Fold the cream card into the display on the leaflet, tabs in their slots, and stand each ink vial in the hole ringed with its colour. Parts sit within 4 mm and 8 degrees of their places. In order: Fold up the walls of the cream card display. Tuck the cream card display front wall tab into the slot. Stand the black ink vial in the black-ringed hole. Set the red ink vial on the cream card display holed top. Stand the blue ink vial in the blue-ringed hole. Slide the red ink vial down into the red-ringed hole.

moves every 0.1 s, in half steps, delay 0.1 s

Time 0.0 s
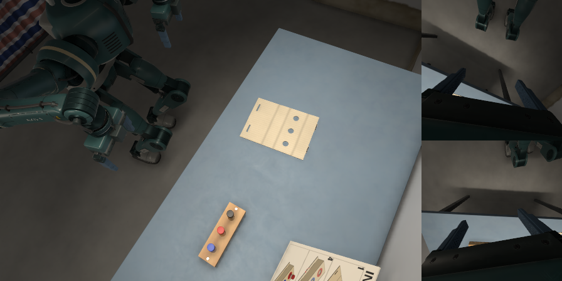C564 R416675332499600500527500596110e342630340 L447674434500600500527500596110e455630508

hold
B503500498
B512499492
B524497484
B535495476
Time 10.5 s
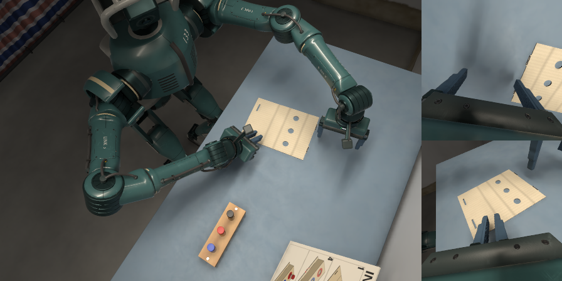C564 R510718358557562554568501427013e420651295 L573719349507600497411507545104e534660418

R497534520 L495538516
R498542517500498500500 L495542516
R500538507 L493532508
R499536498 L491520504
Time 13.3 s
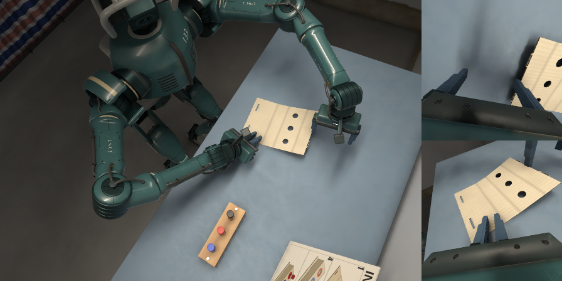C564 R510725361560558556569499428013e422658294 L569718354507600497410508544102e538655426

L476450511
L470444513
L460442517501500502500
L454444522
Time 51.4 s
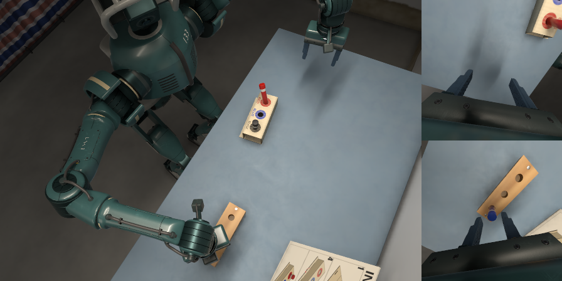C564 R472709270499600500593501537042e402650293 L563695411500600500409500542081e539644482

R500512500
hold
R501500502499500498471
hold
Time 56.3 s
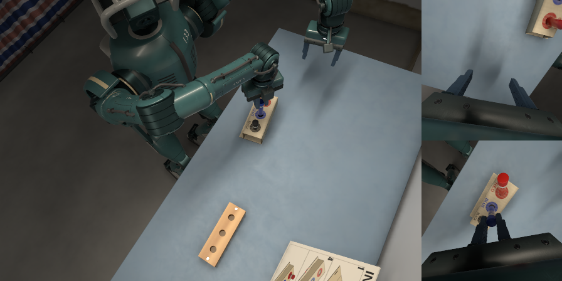C564 R513702375500600500593500537019e456630330 L563695411500600500409500542081e539644482

R500534500
R500546500
R500544500e510512503
R500532500500500500523
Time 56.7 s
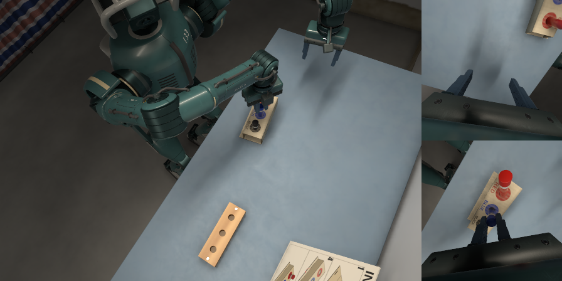C564 R513710375499600500593501537019e458633330 L563695411500600500409500542081e539644482

R500518500
hold
hold
hold
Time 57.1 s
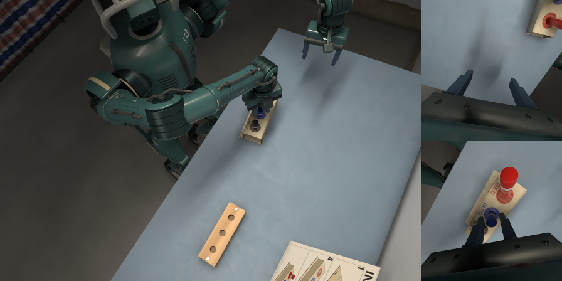C564 R513713375499600500593501537042e459634330 L563695411500600500409500542081e539644482

hold
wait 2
R500458500
R499414498500500500504
R492398493
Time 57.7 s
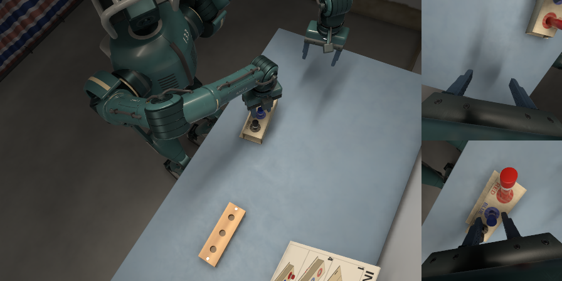C564 R514707375499600500593501537042e456631330 L563695411500600500409500542081e539644482

R481406484500500500510e460460493
R463418470e447460480
R446430458500500500513e436468465
R438442447e429476456
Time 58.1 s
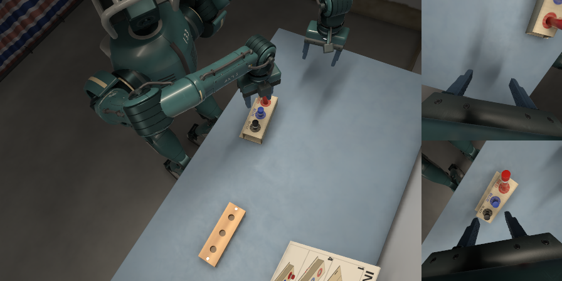C564 R508688371500600500593500536060e445623326 L563695411500600500409500542081e539644482

R432452443501500502515e425484454
R431456442e422490456
R434460445
R459474466
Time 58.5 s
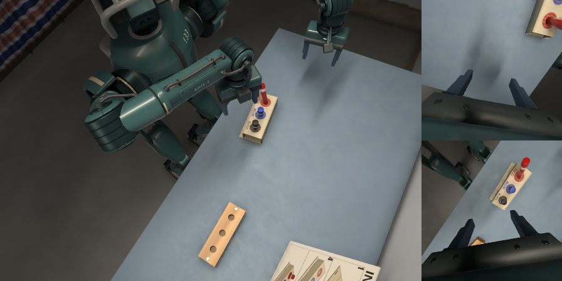C564 R493677359500600501593500536079e428620316 L563695411500600500409500542081e539645482

R486492488498500501500
hold
hold
hold
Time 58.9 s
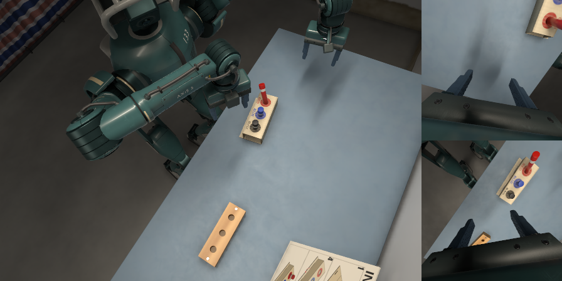C564 R490675356499600500593501536079e427620315 L563695411500600500409500542081e539645482

hold
R523514538495500496493
R545526576489500496485
R554532595486500495500e578480577
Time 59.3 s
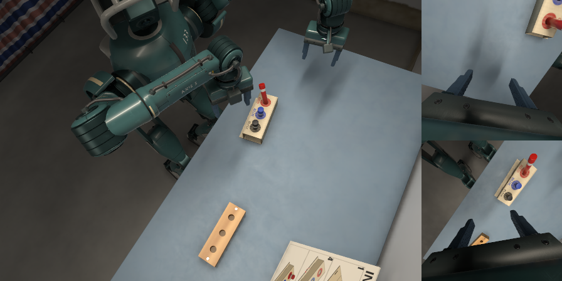C564 R494678363501600496593501536079e434619321 L563695410500600500409500542081e539644482

R552532593488500494477e572482583
R552532589488500494500e569490588
R553532590488500494471
R553534590487500492500
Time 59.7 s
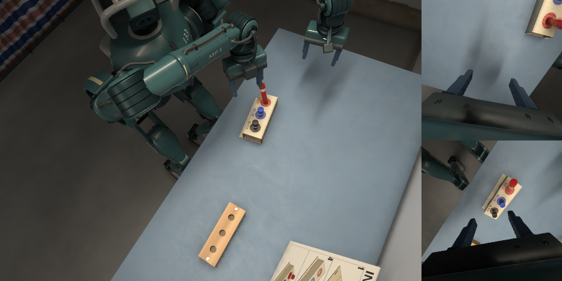C564 R506685383504599486593501536060e449617340 L563695411500600500409500542081e539644482

R548536584487500492486
R539546558488500494500
R528554531492500496500e532520549
R516538511
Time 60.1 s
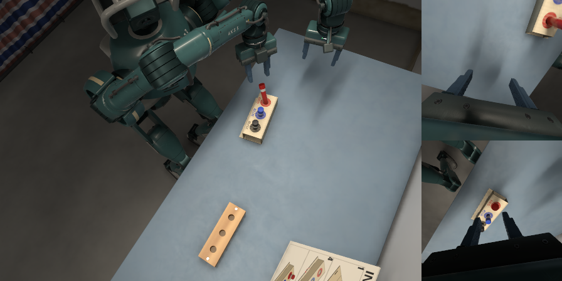C564 R514694396508597477593501536046e460621356 L563695411500600500409500542081e539644482

R505514504
hold
R500500500499500498500
hold
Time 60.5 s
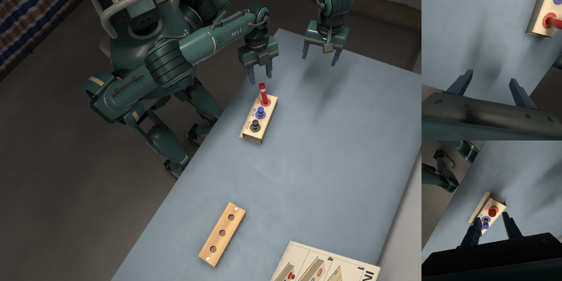C564 R515696396509597477593500536046e460621357 L563695411500600500409500542081e539644482

hold
R504522492
R508544487
R508550487
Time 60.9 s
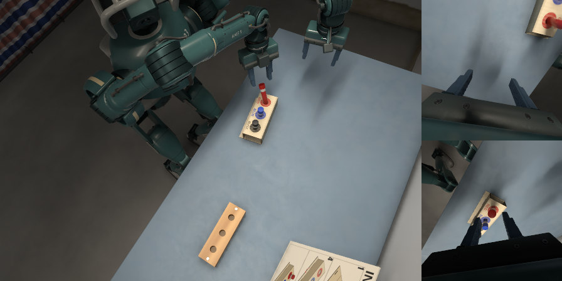C564 R516701395509597477593500536046e462623356 L563695411500600500409500542081e539644482

R506540491
R502520496
R499506498
hold
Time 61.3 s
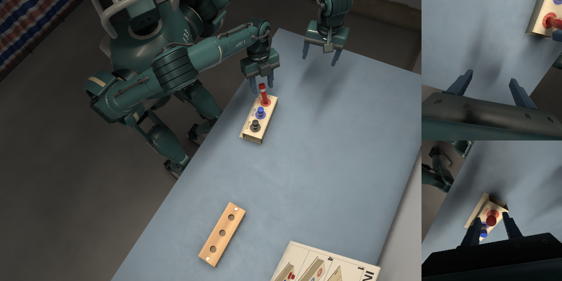C564 R516706394509597477593500536046e463625356 L563695411500600500409500542081e539644482

R500500500500500500464
hold
R500500500
hold
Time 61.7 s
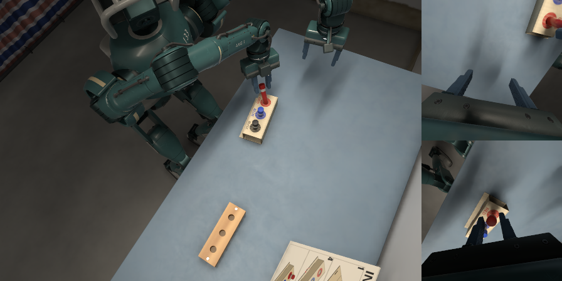C564 R516706394509597477593500536023e463625356 L563695411500600500409500542081e539644482

hold
hold
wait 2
R502498496511500504500
R503494490524500509500e498512454
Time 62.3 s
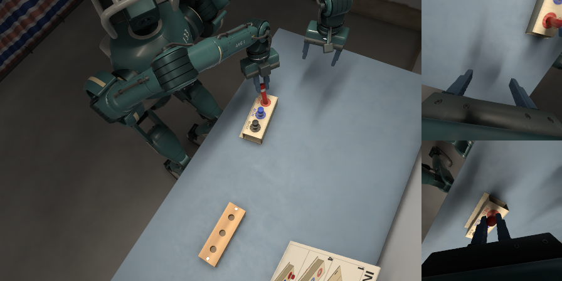C564 R516706394509597477593500536019e463626354 L563695411500600500409500542081e539644482

R506494485531500512500
R506496485534500512500
R506498485535500514500
R507500482535500514500
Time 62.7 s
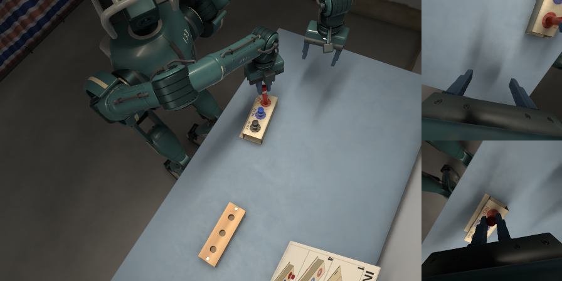C564 R517705391500600501593500536019e463632340 L563695411500600500409500542081e539644482

R506504485532500513500
R503508488528500511500
R502510493520500507500
R502514496511500504500
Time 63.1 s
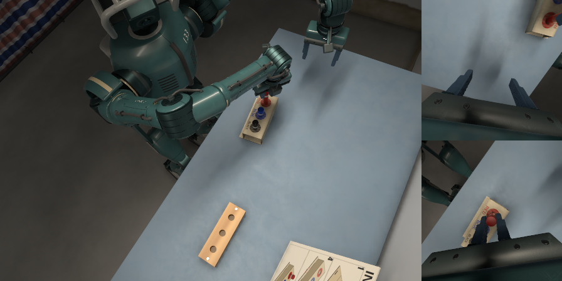C564 R518706388491597524593500536019e463641331 L563695411500600500409500542081e539644482

R502520499
R500526500
R500526500e502506499
R499520498500500500523e500502500
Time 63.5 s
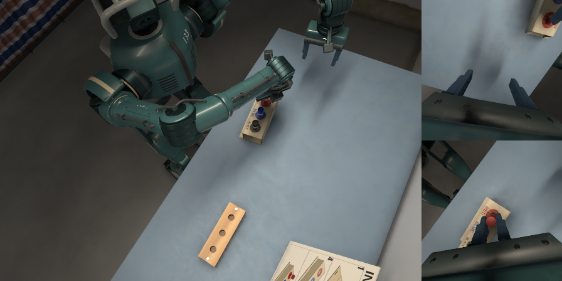C564 R518711388490596527593500536019e464644330 L563695411500600500409500542081e539644482

R500510500
hold
hold
hold
